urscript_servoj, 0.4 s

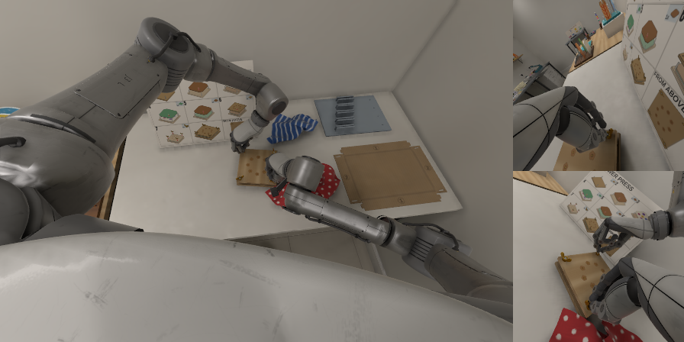R joints 25 27 -69 117 6 -70 45, 458 17 66, 0 0 -100, 79 62 0, 0, tips 18 44 133, 25 56 134, 10 61 136, -11 46 61. L joints 78 24 -112 59 -79 88 -3, 562 155 66, 0 0 -100, 61 -79 0, 0, tips 18 -46 132, 25 -62 135, 5 -56 133, -11 -46 60. Torso joints 855. Base. Camera 119 13 735, 46 9 -88, 19 -98 0
servoj([0.4367, 0.4688, -1.2094, 2.0342, 0.1122, -1.2218, 0.7928]) # right
rq_move(255) # right
set_thumb([0.018, 0.044, 0.133]) # right
set_index([0.025, 0.056, 0.134]) # right
set_middle([0.010, 0.061, 0.136]) # right
set_ring([-0.011, 0.046, 0.061]) # right
servoj([1.3657, 0.4118, -1.9535, 1.0368, -1.3728, 1.5274, -0.0521]) # left
rq_move(255) # left
set_thumb([0.018, -0.046, 0.132]) # left
set_index([0.025, -0.062, 0.135]) # left
set_middle([0.005, -0.056, 0.133]) # left
set_ring([-0.011, -0.046, 0.060]) # left
set_torso([0.855])
set_base([0.000, 0.000, 0.0000])

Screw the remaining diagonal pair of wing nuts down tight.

servoj([0.8022, 0.6633, -1.4259, 2.0078, 0.7890, -0.7778, 0.1190]) # right
rq_move(209) # right
set_thumb([0.016, 0.033, 0.134]) # right
set_index([0.025, 0.068, 0.135]) # right
set_middle([0.007, 0.069, 0.136]) # right
set_ring([-0.011, 0.043, 0.070]) # right
servoj([1.2458, 0.4873, -1.8093, 0.8813, -1.0808, 1.5321, 0.3984]) # left
rq_move(210) # left
set_thumb([0.016, -0.034, 0.134]) # left
set_index([0.026, -0.070, 0.135]) # left
set_middle([0.006, -0.068, 0.135]) # left
set_ring([-0.011, -0.043, 0.070]) # left
set_base([0.000, 0.000, 0.0001])
